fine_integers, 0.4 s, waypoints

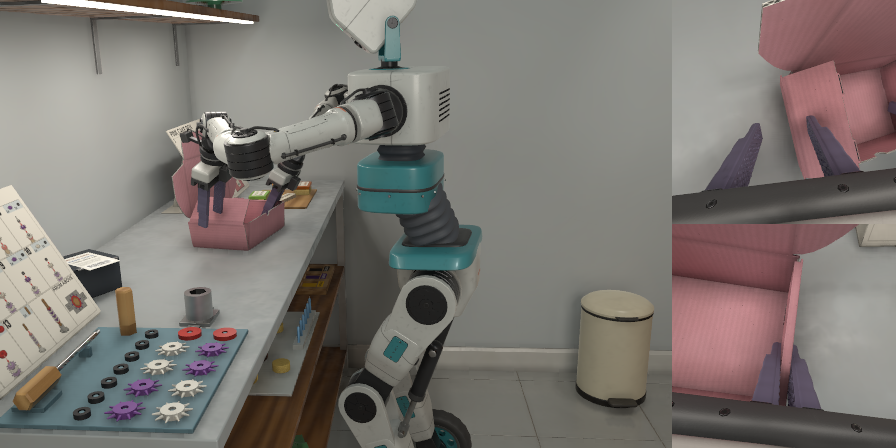R 474 -109 22, 47 0 -88, 0 -100 0, 9. L 496 176 101, 28 -29 -91, -9 -96 28, 62. Base. Camera -322 1683 512, 30 -92 -25, -95 -30 -3
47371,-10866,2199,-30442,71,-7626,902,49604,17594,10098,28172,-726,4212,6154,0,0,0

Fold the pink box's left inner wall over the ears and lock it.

47395,-10855,2204,-30452,85,-7620,0,49487,15236,9415,27579,-933,4820,5554,0,-1,1
